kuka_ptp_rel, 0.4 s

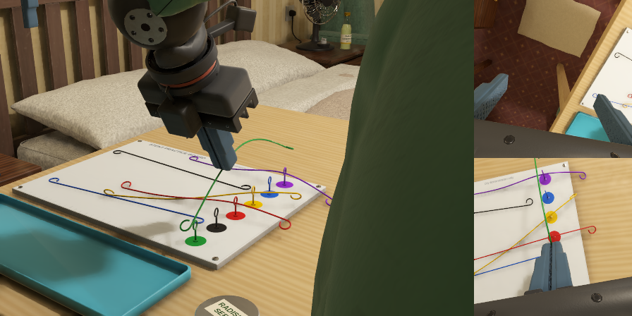R joints 137 11 -128 120 90 -55 109, 669 63 95, 49 -6 -87, -13 -99 0, 1. L joints 122 61 -109 91 105 -99 29, 781 494 215, 0 0 -100, 0 -100 0, 110. Torso joints 447. Camera 108 -215 329, 85 39 -35, 42 -91 0

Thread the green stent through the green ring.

R: PTP_REL {A1 -1.24, A2 -0.42, A3 -0.29, A4 -0.35, A5 -0.82, A6 0.28, A7 0.51}
R: GRIP(3.8)
